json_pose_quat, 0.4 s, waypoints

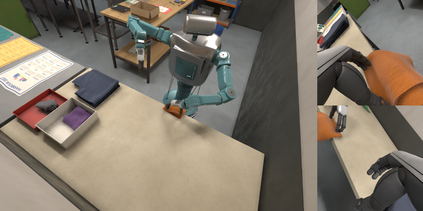R 489 -230 971, 3 2 -100, 84 54 3, 60, tips 15 9 124, 21 85 125, 4 84 125. L 587 135 826, 0 -1 -100, -5 100 -1, 86, tips 15 4 124, 20 -97 125, 4 -97 125. Base. Camera 1210 332 1684, -55 -29 -79, -55 83 7
{"right": {"position": [0.489, -0.230, 0.971], "rotation": [0.008, 0.478, 0.878, 0.014], "gripper": 0.060, "thumb": [0.015, 0.009, 0.124], "index": [0.021, 0.085, 0.125], "middle": [0.004, 0.084, 0.125]}, "left": {"position": [0.587, 0.135, 0.826], "rotation": [0.001, 0.025, -1.000, 0.006], "gripper": 0.086, "thumb": [0.015, 0.004, 0.124], "index": [0.020, -0.097, 0.125], "middle": [0.004, -0.097, 0.125]}, "base": [0.000, 0.000, 0.000]}

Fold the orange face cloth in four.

{"right": {"thumb": [0.016, 0.009, 0.124], "middle": [0.004, 0.085, 0.125]}, "left": {"position": [0.591, 0.132, 0.822], "rotation": [0.002, 0.024, -1.000, 0.005], "gripper": 0.096, "thumb": [0.014, 0.021, 0.119], "index": [0.021, -0.113, 0.121], "middle": [0.004, -0.116, 0.123]}}
